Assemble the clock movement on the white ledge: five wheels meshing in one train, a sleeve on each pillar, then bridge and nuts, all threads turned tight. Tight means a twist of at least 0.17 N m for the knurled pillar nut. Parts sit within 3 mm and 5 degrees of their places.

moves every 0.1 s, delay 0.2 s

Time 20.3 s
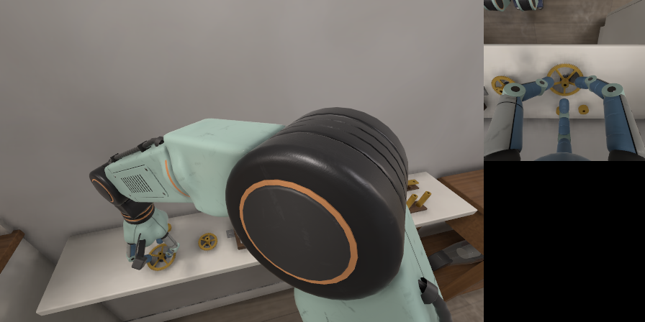C539 R446629318500600500404500529039t500473647i524514646m476514647e512530276

R500507500t500505500i496498500m505497500
R500505500t500505500i496498500m504497500
R500504500t500505500i496498500m505497500
R500504500t500505500i496497500m505497500
R500503500t500505500i496497500m505497500
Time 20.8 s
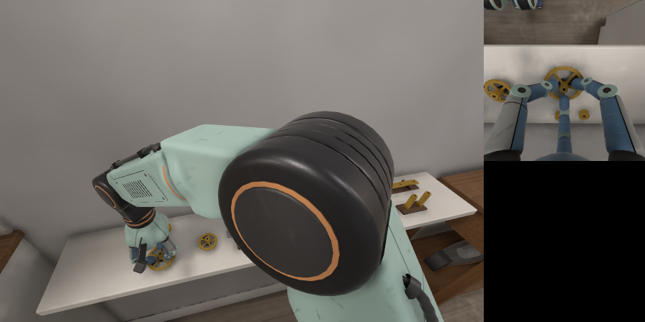C539 R445633318500600500404500529023t500481647i518511646m483510647e511531276

Rt500505500i496497500m505497500
Rt500505500i496498500m505497500
Rt500505500i496498500m505497500
R500501500t500500499i496498500m500500499
Rt500499499i498499500m500500499
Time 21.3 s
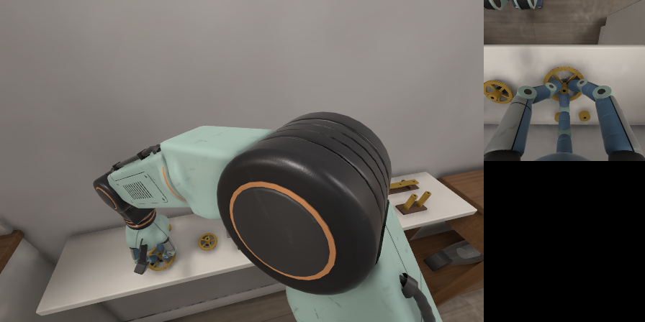C539 R445634318500600501404500529011t500487647i513507647m489507647e510531277

Rt500506497i495497497m507496496
Rt500511496i491495495m512492494
R500500500t500514494i488493492m516490491
R501498500t500509496i492495495m511493494
R506491502i492494495
R514482505m509492495
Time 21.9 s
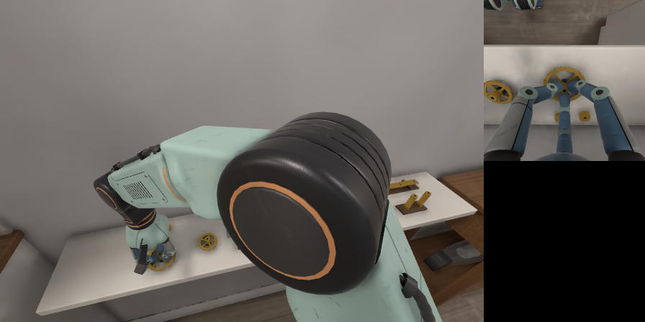C539 R446634318500600500404500529008t500488647i511507646m490507647e511531276

R527477509
R538475513t500509496i491494495m510492494
R545474515t500510495i490493494m512491493
R546476515t500512494i489492493m513490491
R545477515i488492493m514490491
